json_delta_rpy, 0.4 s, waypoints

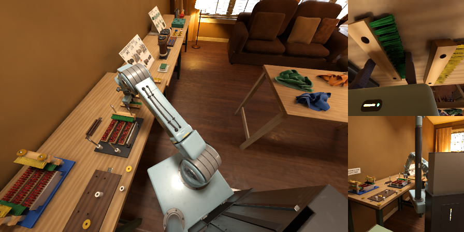R 690 141 816, 0 0 -100, 79 -61 0, 71. Camera 4 150 1466, 52 -28 -81, -47 -88 0

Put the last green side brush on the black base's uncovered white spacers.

{"arm": {"position": {"x": 0.2, "y": 0.0, "z": 0.3}, "rotation": {"roll": 0.0, "pitch": 0.0, "yaw": -0.5}, "grip": 0.43}}
